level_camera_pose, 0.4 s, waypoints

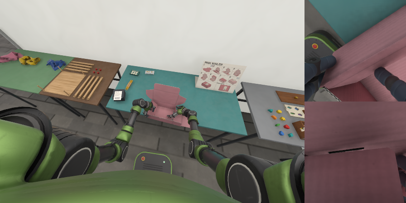R 182 925 465, -77 60 21, -29 -3 -96, 106, tips 0 -63 146, 12 60 147, -12 62 147. L -20 886 425, 11 99 -7, 81 -5 58, 53, tips 0 35 145, 12 -33 145, -12 -37 146. Base. Camera 1748, 0 85 53, 100 0 0
R546731366423560521471497404106t500500500i500500500m500500500 L495721356511599493581495558053t500500500i500500500m500500500 B500500500

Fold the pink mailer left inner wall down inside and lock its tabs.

R545734364424562521474501404111t500501500i500511498 L494724355505600494582499558035t500491499i500508500m500512499
